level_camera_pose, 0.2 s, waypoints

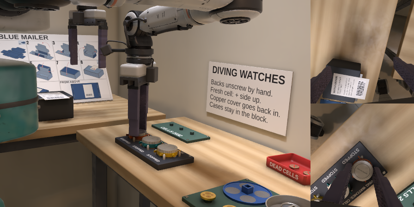R -37 235 819, 0 100 0, 32 0 95, 44. L -218 97 1093, 0 100 0, 78 0 -62, 128. Base. Camera 277, 1 20 98, 100 -3 0
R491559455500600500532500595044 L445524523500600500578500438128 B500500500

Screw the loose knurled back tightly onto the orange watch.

R491559455500600500533500594054
